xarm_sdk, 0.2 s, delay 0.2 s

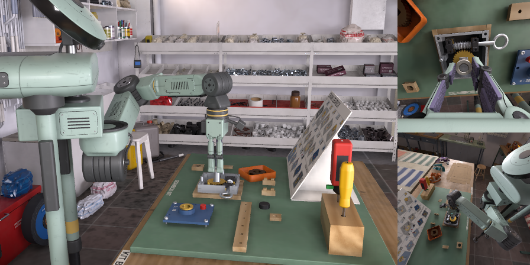R 556 54 98, 0 0 -100, -42 -91 0, 32. Base. Camera 269 -1188 502, 18 96 -23, 98 -18 -1
arm.set_servo_cartesian([555.9, 53.8, 97.9, 179.9, -0.3, -24.9])
arm.set_gripper_position(229)
base.move(0.0, 0.0, 0.0)

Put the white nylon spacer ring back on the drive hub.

arm.set_servo_cartesian([555.8, 53.9, 86.9, 180.0, -0.3, -25.0])
arm.set_gripper_position(175)
base.move(-0.1, 0.1, 0.0)
